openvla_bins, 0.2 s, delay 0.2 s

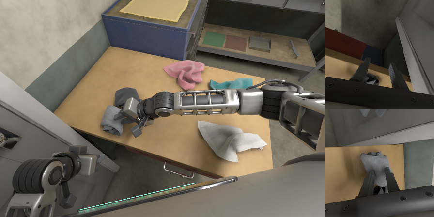R -157 40 541, -78 25 57, -61 -49 -62, 25. L -236 164 494, 4 15 99, -100 -8 5, 46. Base. Head -12 57. Camera 1338, 0 -54 -84

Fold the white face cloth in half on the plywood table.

137 124 120 130 134 103 82 128 128 128 128 128 128 107 128 128 128 128 128
